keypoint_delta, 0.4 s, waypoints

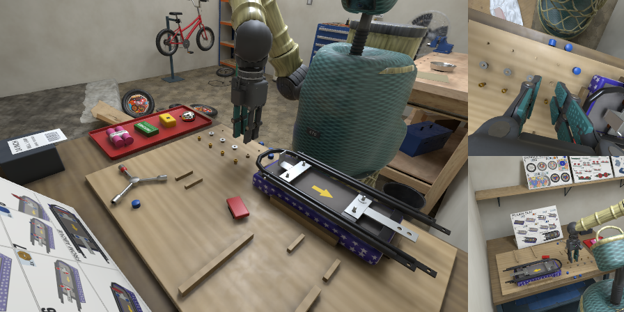R 48 324 598, 0 100 0, 70 0 -72, 28. Camera 415, 3 56 83, 100 -5 0

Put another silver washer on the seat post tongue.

R472529528499499500499500500
